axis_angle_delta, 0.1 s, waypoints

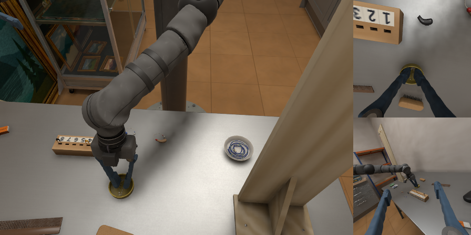R 492 -388 271, 51 86 -8, 85 -51 -13, 124. L 724 35 19, 23 4 -97, -15 99 0, 11. Camera 953 252 647, -61 -15 -78, -23 97 -1

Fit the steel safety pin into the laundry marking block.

right position: 0.1 0.0 -0.1
left position: 0.0 0.0 -1.0
